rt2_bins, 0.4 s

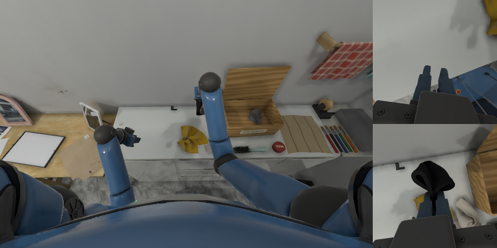R 599 -80 281, 47 1 -88, 4 -100 2, 10. L 428 265 159, 37 -16 -91, -51 -86 -5, 17. Base. Head 0 58. Camera 99 2 832, 53 0 -85, 0 -100 0

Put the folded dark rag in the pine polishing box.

0 128 128 128 128 128 128 232 128 128 128 128 128 128 209 128 44 129 128 128
